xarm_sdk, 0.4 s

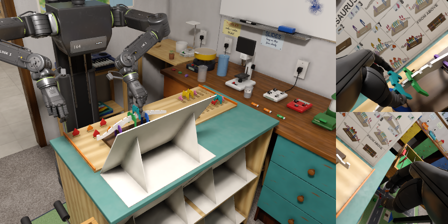R 518 -312 178, 0 0 -100, 100 1 0, 19, tips 13 24 105, 20 55 105, 5 55 105, -9 34 55, -19 34 49. L 571 -21 139, 0 0 -100, -100 -1 0, 32, tips 12 -8 104, 12 -70 106, 5 -37 56, -8 -35 50, -18 -34 45. Base. Camera 1406 -574 721, -65 57 -51, 64 77 4
right.set_servo_cartesian([518.4, -312.4, 177.8, -179.9, 0.1, 90.3])
right.set_gripper_position(199)
right.move_thumb(12.8, 23.8, 104.9)
right.move_index(19.8, 55.1, 105.2)
right.move_middle(4.8, 55.4, 105.2)
right.move_ring(-8.6, 33.6, 55.3)
right.move_little(-18.5, 33.6, 49.3)
left.set_servo_cartesian([571.4, -21.5, 139.4, 179.9, 0.0, -89.7])
left.set_gripper_position(340)
left.move_thumb(12.4, -8.4, 104.4)
left.move_index(12.4, -69.9, 105.7)
left.move_middle(5.2, -36.6, 55.8)
left.move_ring(-8.1, -35.2, 49.7)
left.move_little(-17.8, -33.6, 45.4)
base.move(0.0, 0.0, 0.0)

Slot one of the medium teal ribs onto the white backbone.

right.set_servo_cartesian([518.4, -312.4, 177.7, -179.8, 0.1, 90.3])
right.set_gripper_position(202)
right.move_index(19.8, 55.1, 105.4)
right.move_ring(-8.7, 34.0, 55.1)
right.move_little(-18.2, 33.6, 49.1)
left.set_servo_cartesian([571.3, -23.2, 137.2, 180.3, -0.6, -89.7])
left.set_gripper_position(177)
left.move_thumb(12.0, -15.5, 103.8)
left.move_index(12.8, -63.8, 105.5)
left.move_middle(5.2, -36.6, 55.7)
left.move_ring(-8.1, -35.4, 49.5)
left.move_little(-17.6, -33.4, 46.3)
base.move(0.1, -0.2, 0.0)
